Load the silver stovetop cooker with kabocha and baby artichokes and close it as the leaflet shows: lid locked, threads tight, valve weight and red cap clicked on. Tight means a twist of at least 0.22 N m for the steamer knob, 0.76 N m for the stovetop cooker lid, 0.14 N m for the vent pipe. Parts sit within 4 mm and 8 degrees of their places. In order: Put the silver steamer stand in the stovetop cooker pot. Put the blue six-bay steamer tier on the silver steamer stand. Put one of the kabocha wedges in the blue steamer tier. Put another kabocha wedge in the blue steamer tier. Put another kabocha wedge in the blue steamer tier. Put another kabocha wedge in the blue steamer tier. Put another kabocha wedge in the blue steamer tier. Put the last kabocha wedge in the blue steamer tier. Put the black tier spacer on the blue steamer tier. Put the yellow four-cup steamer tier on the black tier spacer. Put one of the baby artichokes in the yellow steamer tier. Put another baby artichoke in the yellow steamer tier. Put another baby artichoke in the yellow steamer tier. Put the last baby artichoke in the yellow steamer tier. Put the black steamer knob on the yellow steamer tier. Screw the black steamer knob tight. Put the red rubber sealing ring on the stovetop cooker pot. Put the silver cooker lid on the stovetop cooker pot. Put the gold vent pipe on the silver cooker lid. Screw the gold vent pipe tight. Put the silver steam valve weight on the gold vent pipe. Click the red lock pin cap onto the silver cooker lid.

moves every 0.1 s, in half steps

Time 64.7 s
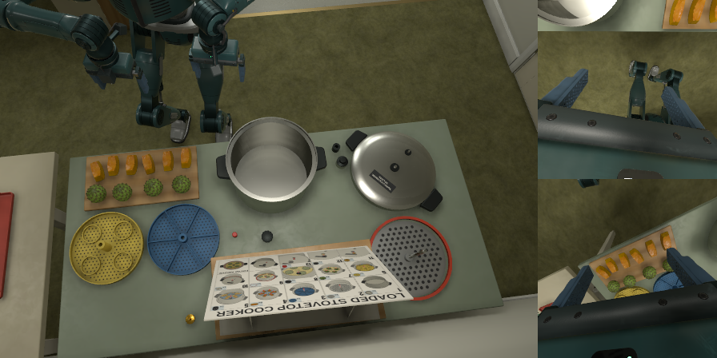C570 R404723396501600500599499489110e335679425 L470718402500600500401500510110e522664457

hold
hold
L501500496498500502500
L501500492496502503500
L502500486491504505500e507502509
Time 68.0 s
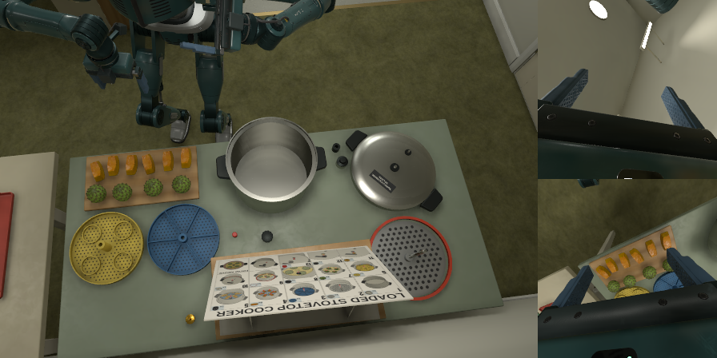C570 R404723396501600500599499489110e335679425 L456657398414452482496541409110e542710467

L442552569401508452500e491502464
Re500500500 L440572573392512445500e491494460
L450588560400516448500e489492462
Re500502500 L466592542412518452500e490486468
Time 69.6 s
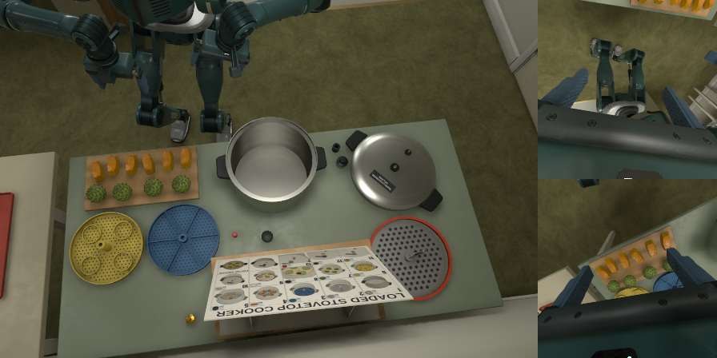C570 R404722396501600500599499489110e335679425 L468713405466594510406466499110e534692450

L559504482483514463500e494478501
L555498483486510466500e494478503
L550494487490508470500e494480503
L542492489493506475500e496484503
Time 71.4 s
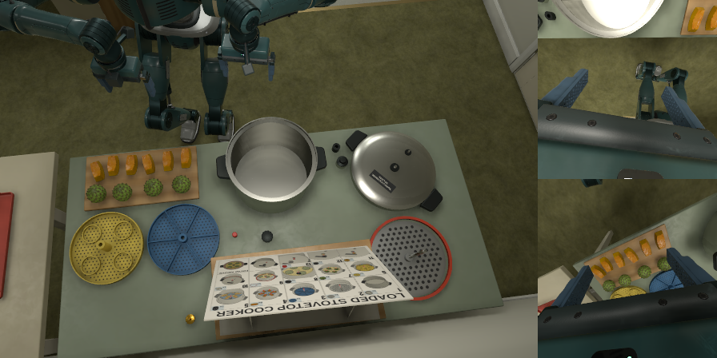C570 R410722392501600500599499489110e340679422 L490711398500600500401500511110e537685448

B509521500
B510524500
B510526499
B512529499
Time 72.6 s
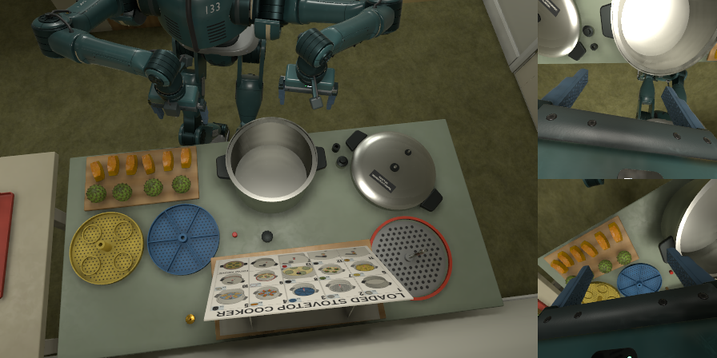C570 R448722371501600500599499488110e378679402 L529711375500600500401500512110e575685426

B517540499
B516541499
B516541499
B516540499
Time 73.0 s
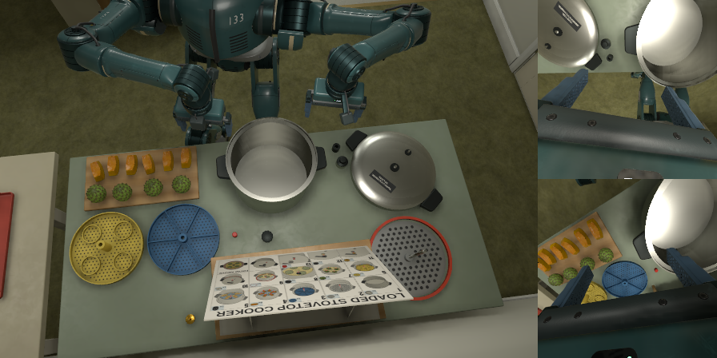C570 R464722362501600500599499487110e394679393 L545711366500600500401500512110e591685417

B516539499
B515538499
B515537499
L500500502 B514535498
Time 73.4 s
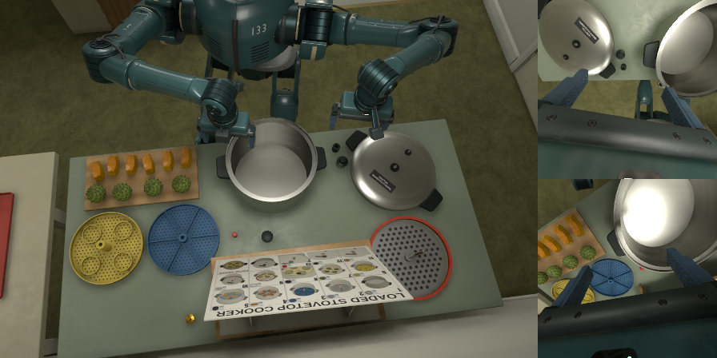C570 R479722354501600500599499487110e409679385 L560711358500600500401500513110e606685408

B514533498
B513532499
B512530500
B511528499
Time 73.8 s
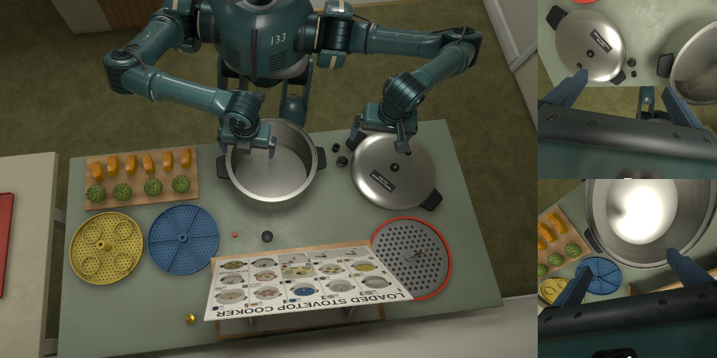C570 R491723347501600500599499487110e422679378 L572712350500600500401500513110e619685401

B510525499
B509522499
B508520500
B507517500
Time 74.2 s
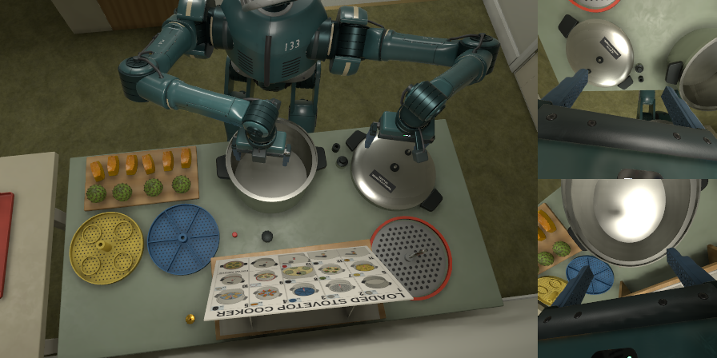C570 R500723342501600500599499487110e431679373 L580712345500600500401500513110e628685395

B506514499
B504511499
B503508500
B502505500
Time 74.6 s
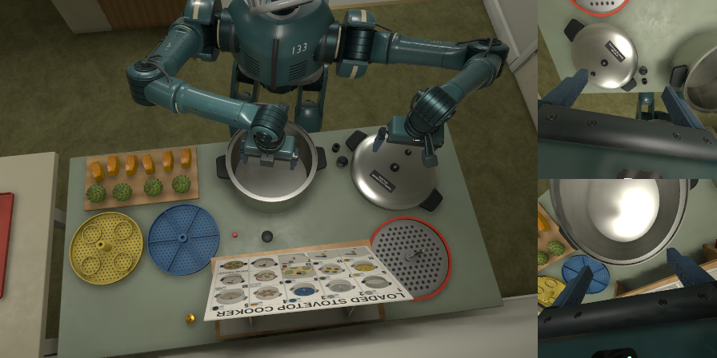C570 R504723340501600500599499487110e435679370 L584712343500600500401500513110e633685392

hold
hold
hold
hold
hold
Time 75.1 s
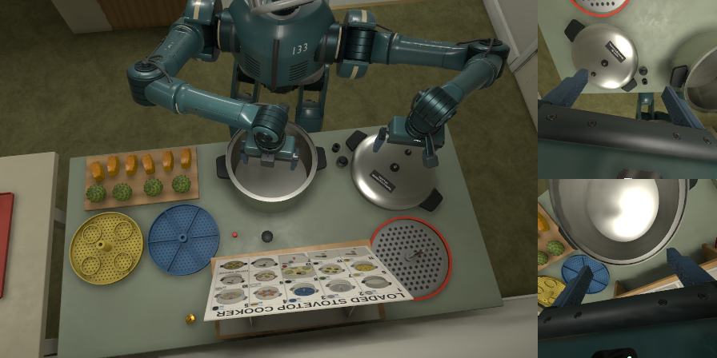C570 R504723339501600500599499486110e436679370 L584712343500600500401500513110e633685392

R477500507 L508508483500498500460
R449500515500500500460 L519520466500496500460
R412506522 L530538443500486500460
R387512531 L540554427500472500460
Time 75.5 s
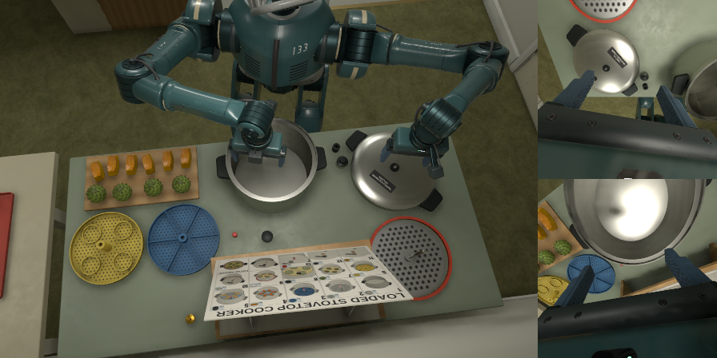C570 R494723342501600500599499486100e426680373 L588716336500600500400500509089e633687390

R370518537e381522557 L548568412500460500460
R363520540e383524571 L551574404498452500460
R361522540e388530582 L554578402498448500500
R359522540 L554580402498446500500
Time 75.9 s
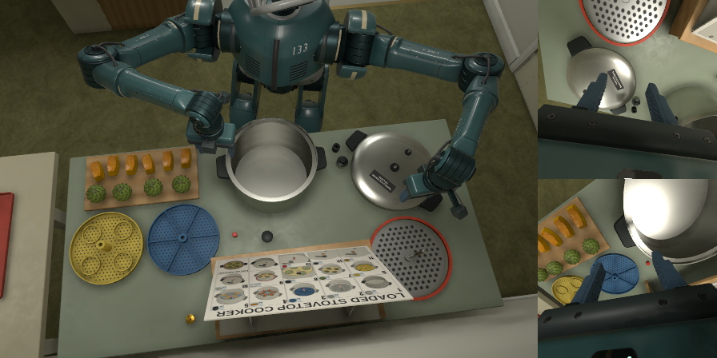C570 R465727350501600499599499486070e401686388 L599731317500600501403500476053e630689383

R359524540502500502500 L553580404498448500500
R359524540 L551576408498452498500
R361524540 L545566419498462498500
R364522538e447542610 L537554432496474499500e460514452
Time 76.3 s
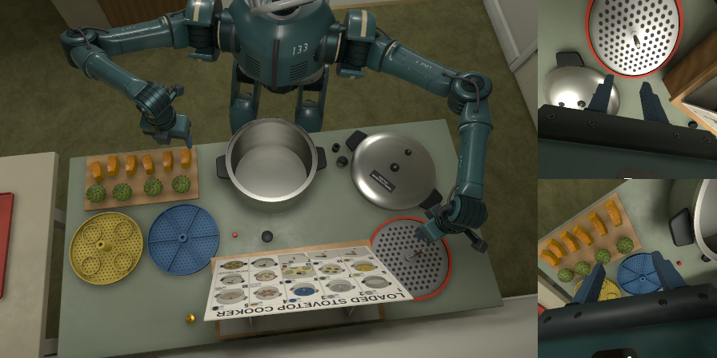C570 R436732359501600500599499486070e383696409 L609747298500600502416501445040e622693371

R376520536502502502500e463536598 L527538451496486499500
R397518530e475534579 L516524468
R425514520e487522555 L506514483
R452508512 L501504492
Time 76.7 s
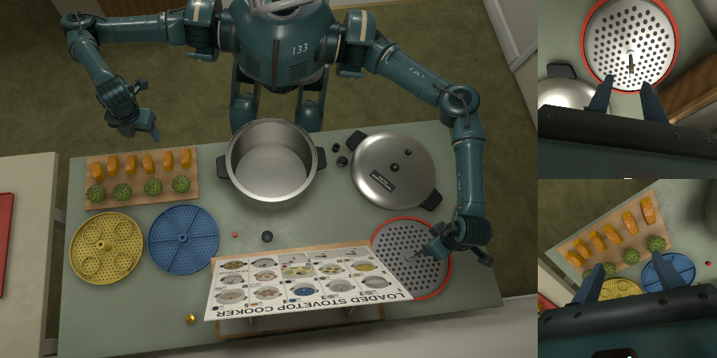C570 R414736365500600500599500485070e377703427 L613753291500600500420500440040e616695365

R477502507
R492502503
R498500500
hold
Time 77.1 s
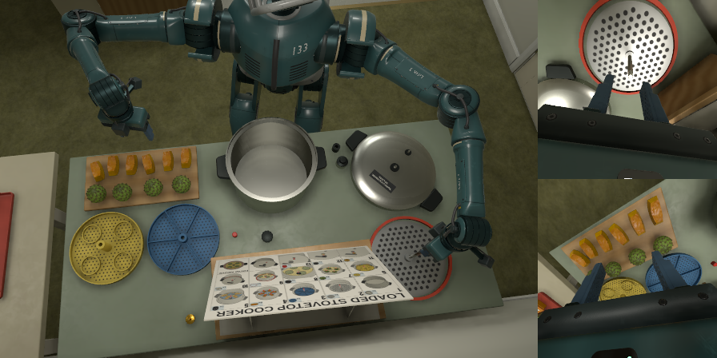C570 R411737366500600500599500485070e377704429 L614753290500600500420500440040e616695365

L500504500
L499520496500500502500
L495538493
L495554495
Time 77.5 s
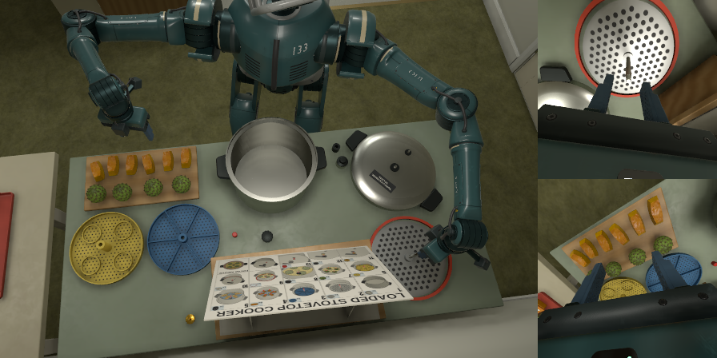C570 R411736366500600500599500485070e377704429 L613758289499600500420499440040e616697365

L498562498
L500558500
L500546500
L500532500
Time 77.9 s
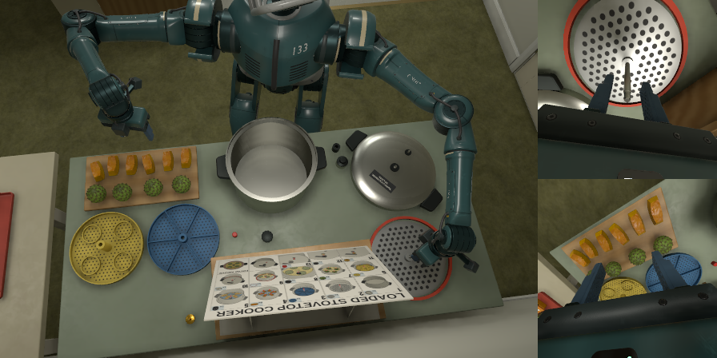C570 R411736366500600500599500485070e377704429 L613769289499600500420499440040e616702364

L500524500
L500520500
L500516500
L500510500
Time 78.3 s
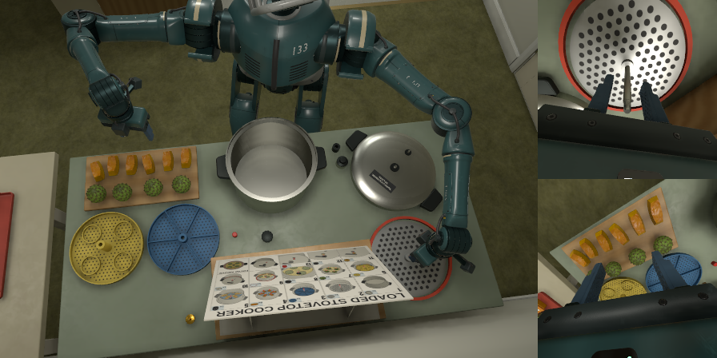C570 R411736366500600500599500485070e377704429 L613773289500600500420499440040e616704363

L500508500
hold
hold
L500500500500500500460
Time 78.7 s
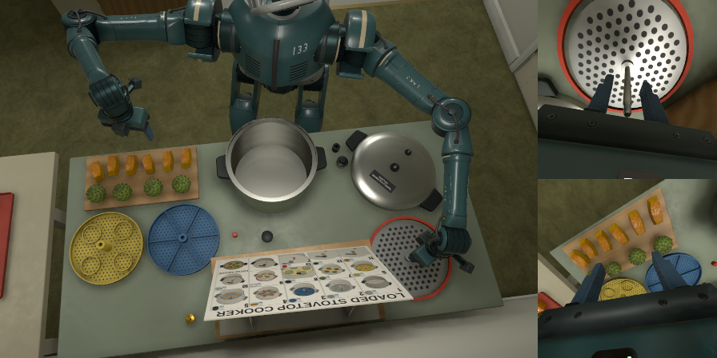C570 R411736366500600500599500485070e377704429 L613774289500600500420499440040e616704363

hold
hold
hold
hold
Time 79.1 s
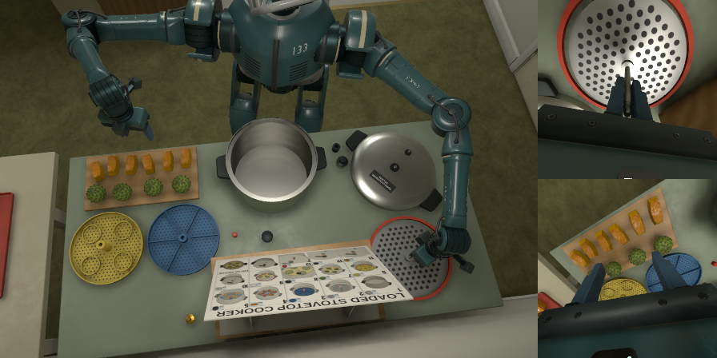C570 R411736366500600500599500485070e377704429 L613774289500600500420499440010e616704363

hold
hold
hold
L500476500
L500448500
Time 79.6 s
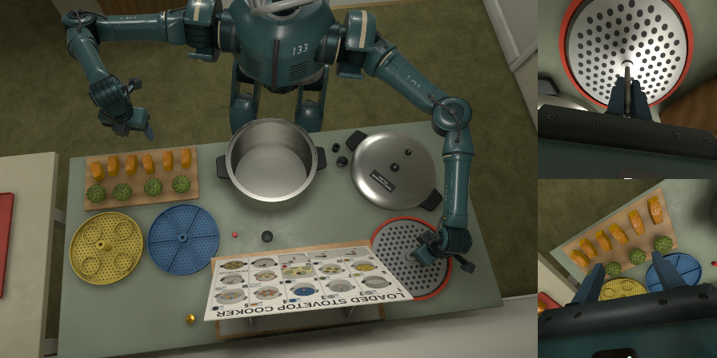C570 R411737366500600500599500485070e377704429 L613772289500600500420500440009e616704363

L499420506
L497404520
L491402553498506500500e545452555
L484406587500512500500e562458579
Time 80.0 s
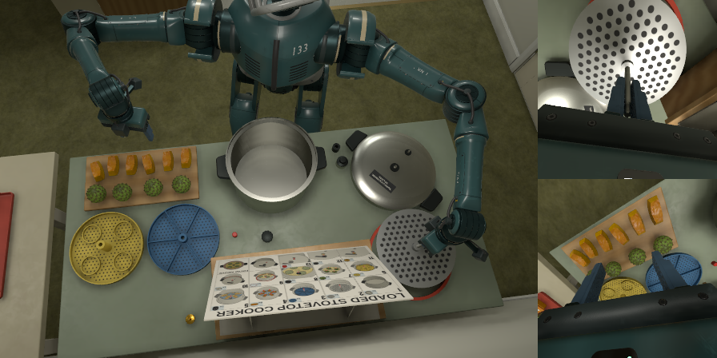C570 R411737366500600500599500485070e377703429 L612753297500600499418500442009e621696369

L477418612500518502500e568474592
L466428620500524502500
L455438621502530500500
L447442620502532500500
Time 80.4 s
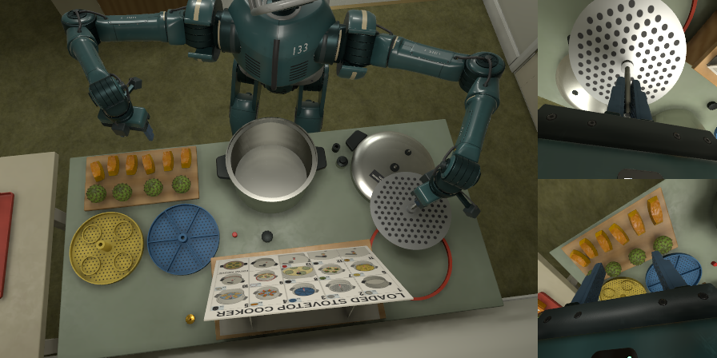C570 R411736366500600500599500485070e377704429 L604738322500600499409499458009e634694388

L436444616502532500500
L424446613500534500500
L413450603500534500500
L402454596502534500500e494472501
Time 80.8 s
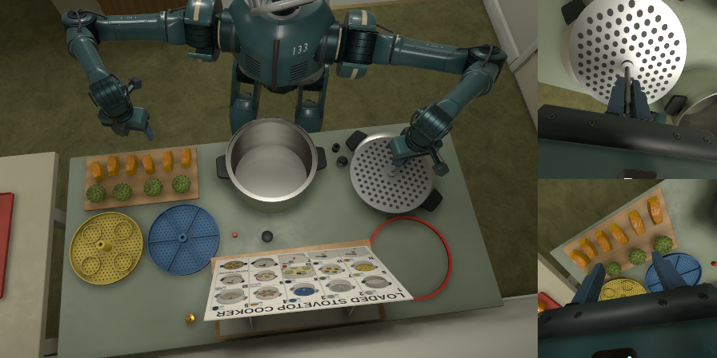C570 R411736366500600500599500485070e377704429 L587727345500600499402499481009e638696396

L390458586502534500500e480450483
L383462573502534500500e466436469
L373464558502534500500e448422453
L367468545502532500500e429412444
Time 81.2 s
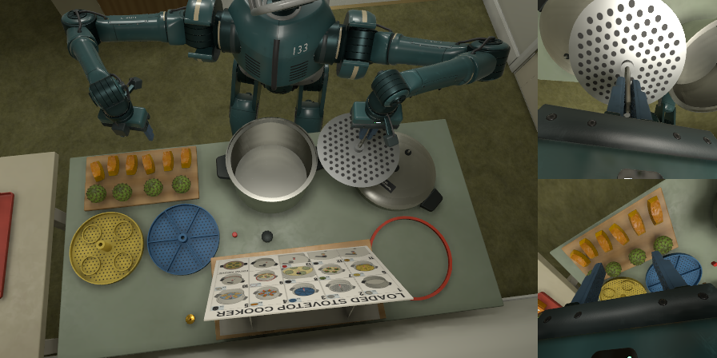C570 R411736366500600500599500485070e377704429 L562719359500600499400500506009e631683390

L361474530502532500500e410412437
L356480517502534500500e396418435
L352488502500534502500e378432431
L352496490500530502500e372448434
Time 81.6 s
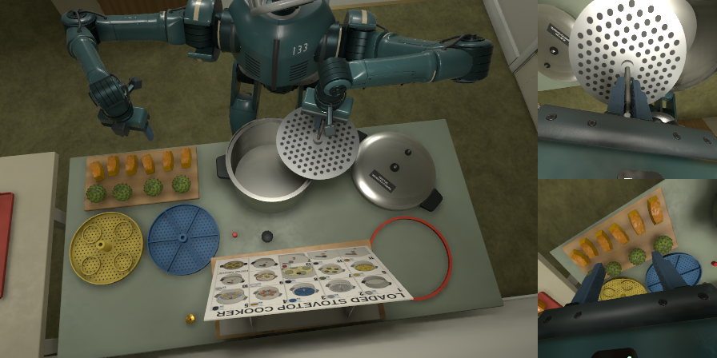C570 R411736366500600500599500485070e377703429 L533716362500600499404500529009e610666377

L358508479502524502500e367468438
L365522472502520502500e372486444
L395540472500512502500e399504456
L429552476500506502500e430514466
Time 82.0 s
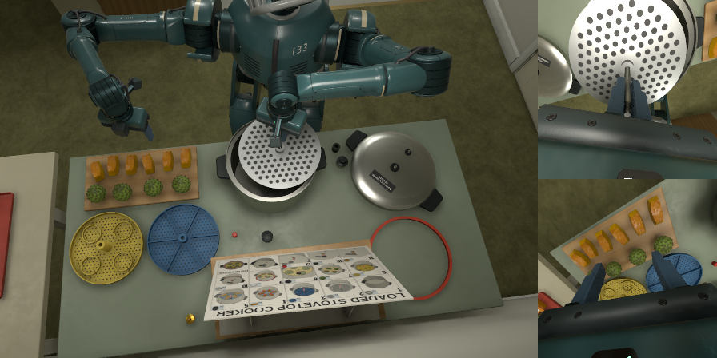C570 R411737366500600500599500485070e377703429 L508722357500600500408500540009e585662366

L461550487e463518477
L484540496e484514486
R500500500 L496522499e495508493
L498506500e499502496
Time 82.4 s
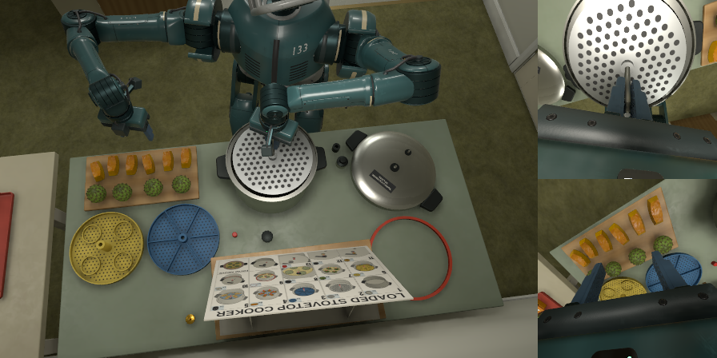C570 R411736366500600500599500485070e377704429 L505729355499600500409500540009e580665363

Le500500498
hold
L500502500
L498520500502502500500
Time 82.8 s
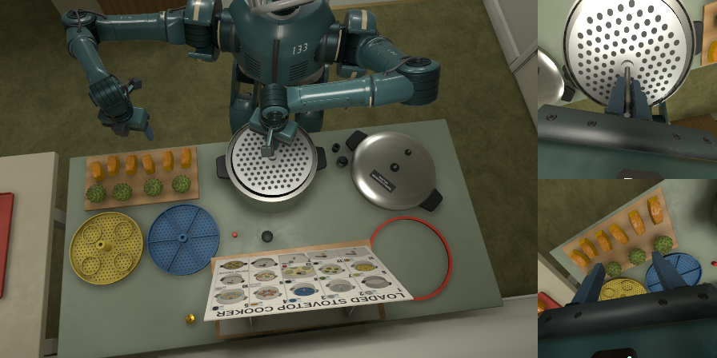C570 R411737366500600500599500485070e377703429 L505730355499600500409499541009e580665362

L494544499
L496572499502500500500e488524482
L498592500e487530478
L500600500e483536476
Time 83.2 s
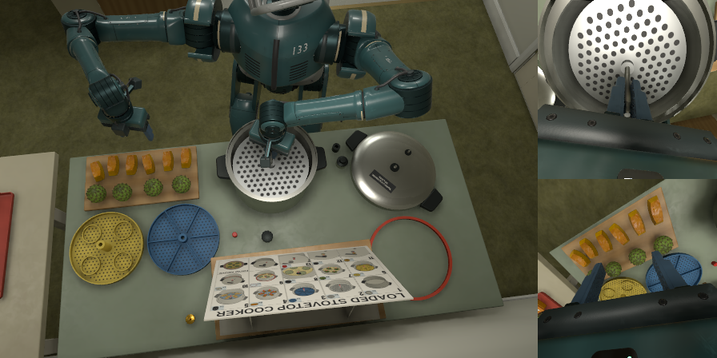C570 R411737366500600500599500485070e377704429 L504747355499600501409499541009e578670358

L500600500e481538475
L500594502e479536477
L500586502e479536479
L500564500e484530484
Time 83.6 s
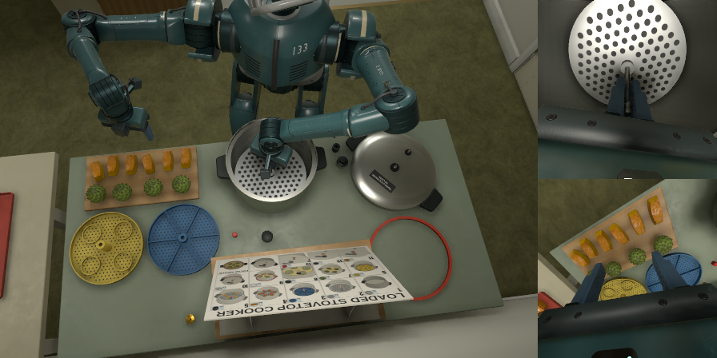C570 R411737366500600500599500485070e377703429 L504767355499600501409499541009e573678353

L502544500e489522488
L500524500e493508495
L500512502
hold
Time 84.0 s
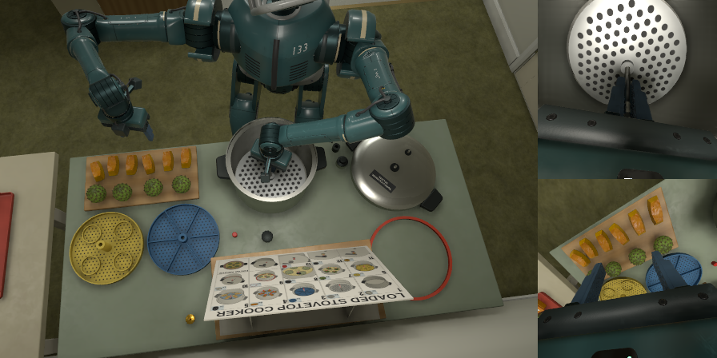C570 R411737366500600500599500485070e377703429 L504772355499600501409499541009e571681352

L500500500500500500522
L500500500
hold
hold
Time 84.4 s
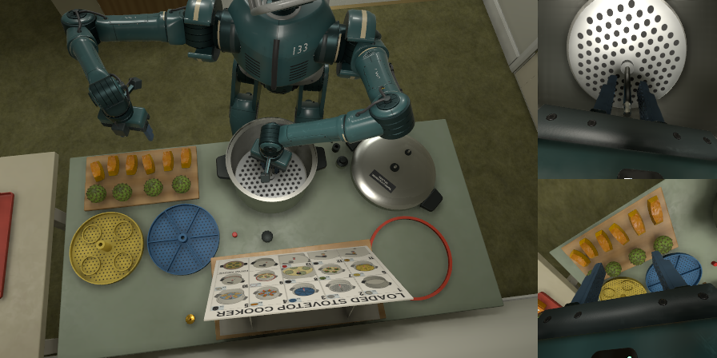C570 R411737366500600500599500485070e377703429 L504772355499600501409499541031e571681352

hold
hold
R509506481500504500475 L500476500
R517516462502512498500 L500450500
R526530445506536497500 L500420498
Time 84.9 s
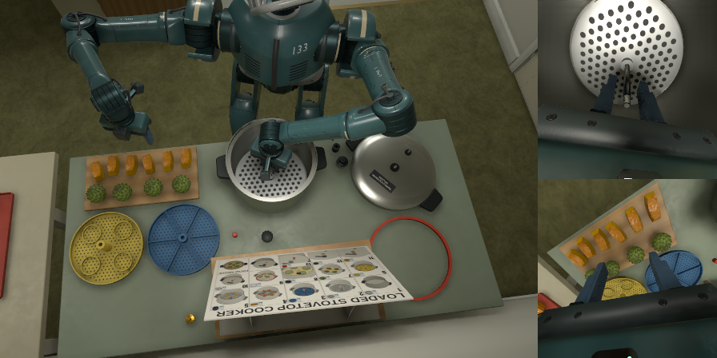C570 R413738362500600501598500482058e378703425 L504767355499600501409499541031e572679353

R529540433511562495500 L502400500
R534544430513584494500 L506388499e530454530
R536546428513598490500 L514390498500498500500e536454533
R536546428512602487500 L545402494500494500500e560466534
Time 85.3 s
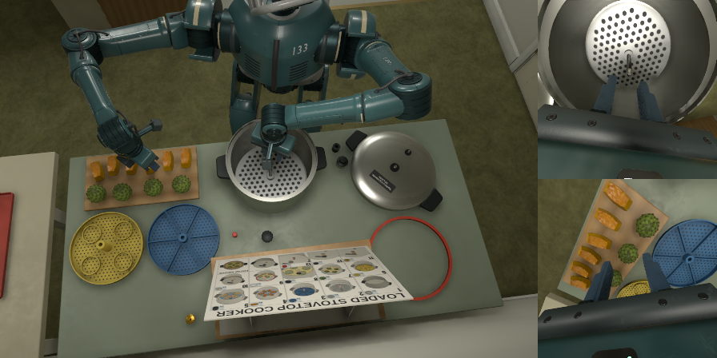C570 R419747347508599508573500431045e382702410 L506744355499600501408498540031e579670359

R536546428510602485500 L580422489500492500500e588480538
R538546426506604483500 L611446483500488500500e611498543
R536546424502602482500 L630468479500484500500e621516549
R535546422498600482500 L638486478500484498500e624532555
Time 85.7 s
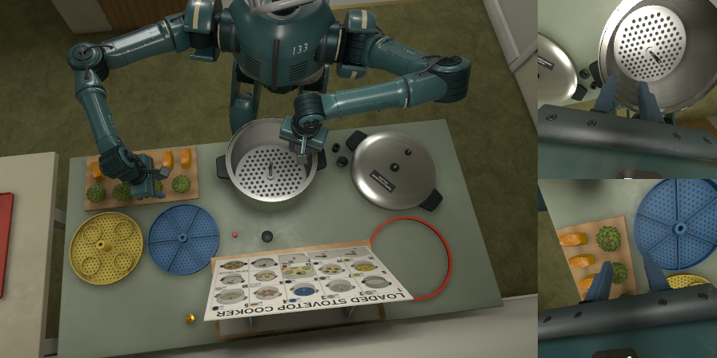C570 R427757332525597502507501400045e386704400 L527732352498600500405498532031e601669368

R533544422494600481500 L642498479500484498500e617546560
R531542421490598483500 L642508477500482498500e608556565
R527542423490594485500 L640512477500482498500e598560570
R526540427490576487500 L640516477500484498500e585568570
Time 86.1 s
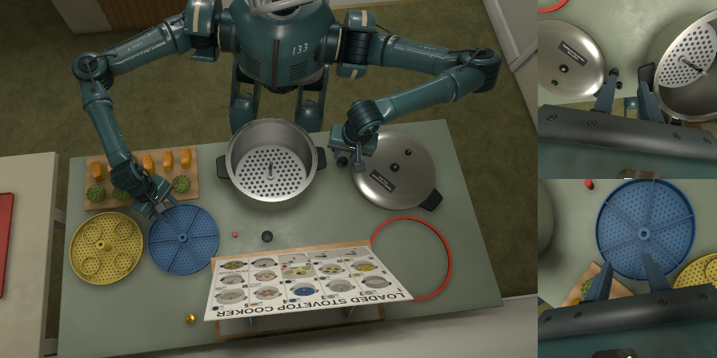C570 R433766315530593478440500420045e389708396 L557732347498600500402498521031e625680382

R523538434491556491500 L638518478500486498500e572572568
R519530448493532495500 L624520480500488498500e554566560
R513522463496514499500 L603518484500492498500e538554548
R507510481498506500500 L574514488e522536531
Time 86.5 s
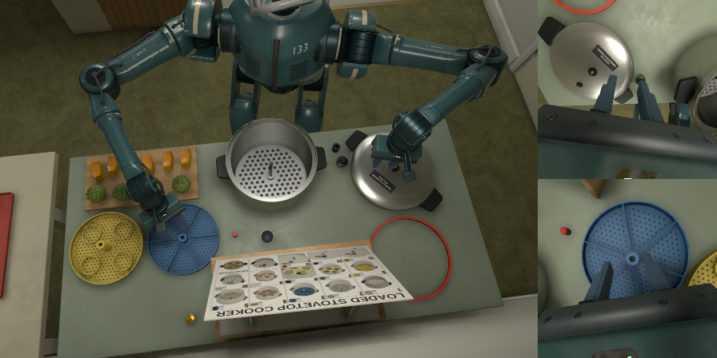C570 R437773304526591467421501439045e393710390 L583736343497600500401497512031e637694395

R501504494498502500500 L550510491500498498500
L525504495
hold
hold
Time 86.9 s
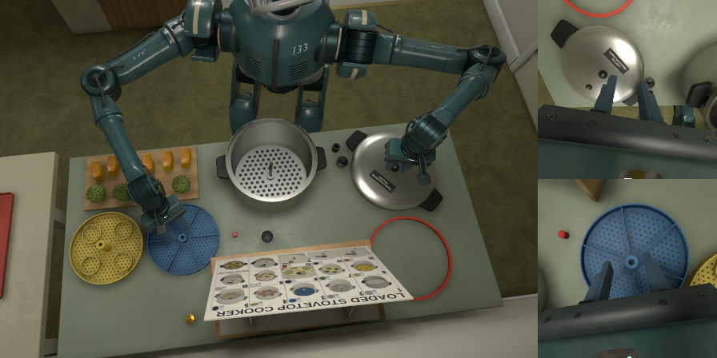C570 R438773303526590466420500440045e393710389 L590737342498600500401498512031e639697397

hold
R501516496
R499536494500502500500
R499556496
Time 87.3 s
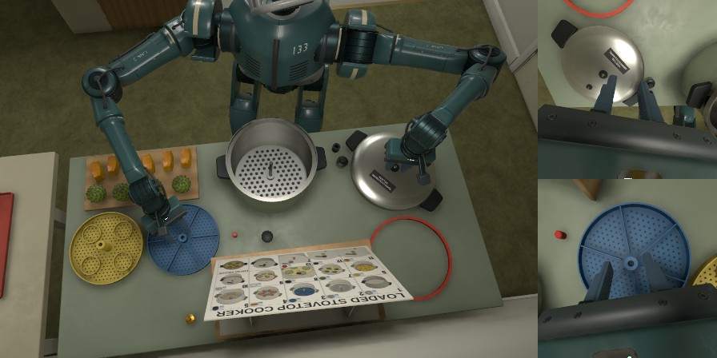C570 R438777303526590466420500440045e394712389 L590737342498600500401498512031e639697397

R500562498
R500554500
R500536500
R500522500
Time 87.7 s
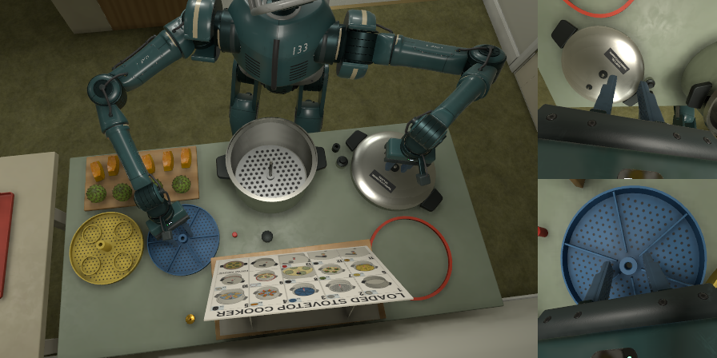C570 R437788302526590466420500441045e395717387 L590737342498600500401498512031e639697397

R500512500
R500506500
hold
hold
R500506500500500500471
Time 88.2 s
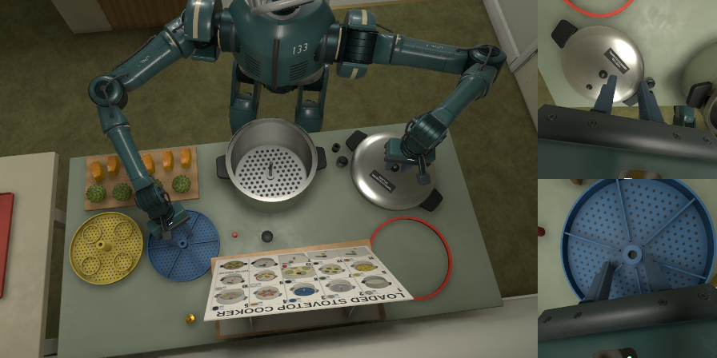C570 R437789302526590465420500441045e395718387 L590737342498600500401498512031e639697397

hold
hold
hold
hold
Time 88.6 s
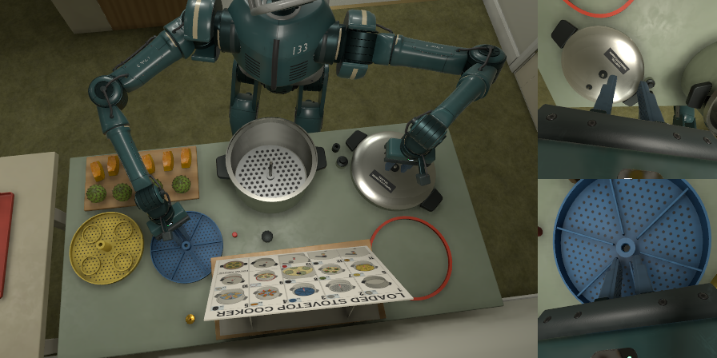C570 R437790302526590465420500441016e395718387 L590737342498600500401498512031e639697397

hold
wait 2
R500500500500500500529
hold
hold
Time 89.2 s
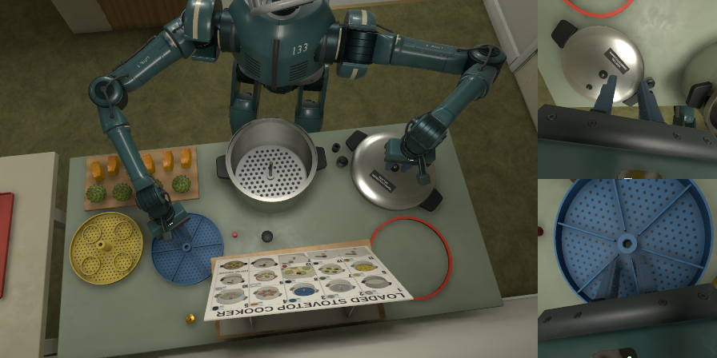C570 R437790302526590465420500441029e396718387 L590737342498600500401498512031e639697397

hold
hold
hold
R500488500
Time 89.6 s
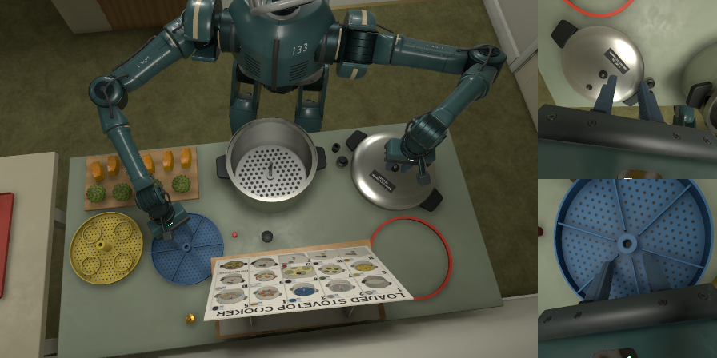C570 R437790302526590465420500441045e396718387 L590737342498600500401498512031e639697397

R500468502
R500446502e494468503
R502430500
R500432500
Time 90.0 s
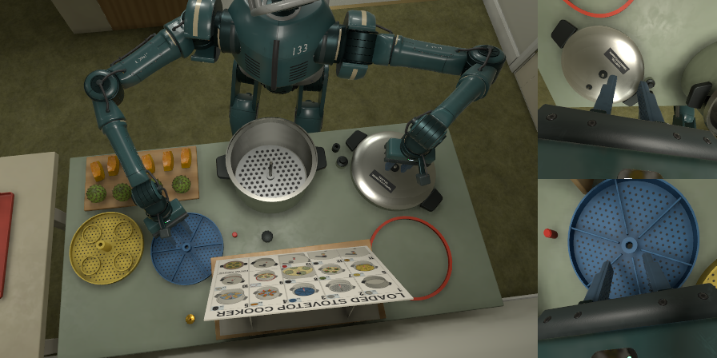C570 R438780303526590465420500440045e394712388 L590737342498600500401498512031e639698397

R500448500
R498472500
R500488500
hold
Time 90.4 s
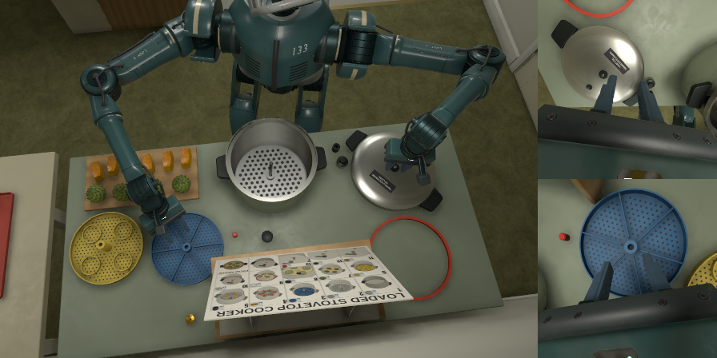C570 R437772303526590465420500441045e394710389 L590737342498600500401498512031e639698397

hold
hold
R511512479
R519528462502498500500
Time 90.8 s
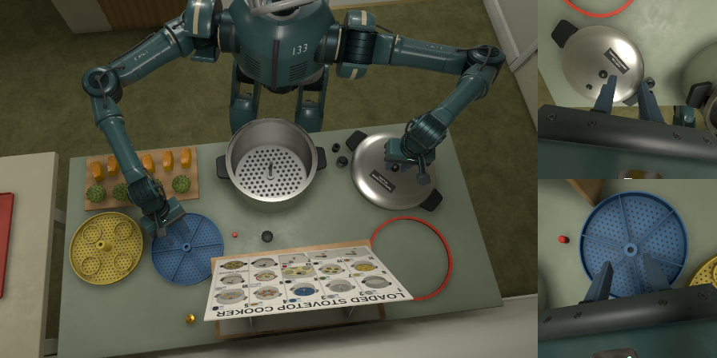C570 R439774300526590466420500440045e395710388 L590737342498600500401498512031e639698397

R519548462
R512560473
R506560487
R501554494
